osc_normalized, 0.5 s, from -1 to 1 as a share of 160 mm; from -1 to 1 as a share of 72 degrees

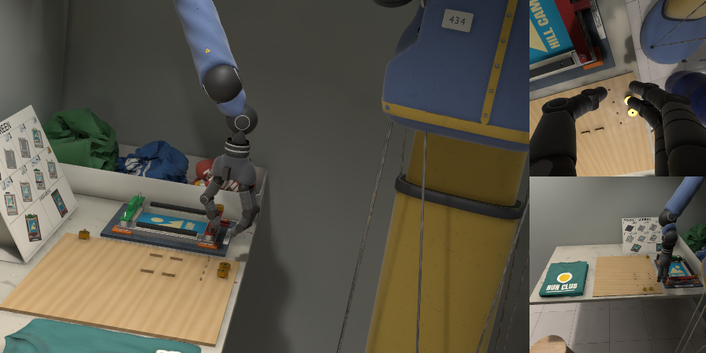R 244 -490 104, 0 0 -100, 4 100 0, 35, tips 0 -29 177, 15 28 178, -15 28 178. Camera 2032 233 803, -90 -33 -28, -38 91 15

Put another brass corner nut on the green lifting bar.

[0.306, 0.161, -0.202, 0.003, 0.001, 0.442, 0.54, 0.000, 0.000, 0.000, 0.000, 0.000, 0.000, 0.000, 0.000, 0.000]
